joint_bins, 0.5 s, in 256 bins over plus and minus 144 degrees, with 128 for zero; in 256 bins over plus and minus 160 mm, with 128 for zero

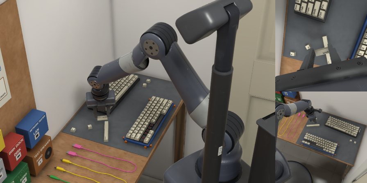R joints -26 47 80 -16 45 62, 554 191 76, 21 -11 -97, -44 -90 0, 38. Torso joints 497. Base. Camera -745 835 1252, 68 -43 -59, -54 -84 -2

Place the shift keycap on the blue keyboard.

128 124 136 128 135 176 79 128 128 128 128
